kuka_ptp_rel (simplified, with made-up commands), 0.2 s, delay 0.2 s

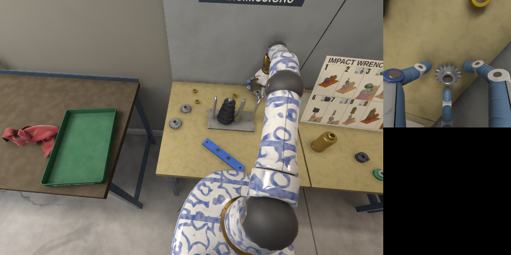R joints 9 74 -2 41 2 65 -12, 693 -106 708, 0 -1 -100, 100 3 -1, 63, tips 0 -39 146, 34 20 146, -35 20 147. Torso joints 445. Base. Camera 7 159 1453, 50 6 -86, 12 -99 0

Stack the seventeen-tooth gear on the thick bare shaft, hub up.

GRIP(48.9)
SET_thumb({thumb_x 0.0, thumb_y 4.1, thumb_z 0.0})
SET_index({index_x -0.9, index_y -0.5, index_z 0.0})
SET_middle({middle_x 2.4, middle_y -1.7, middle_z 0.0})
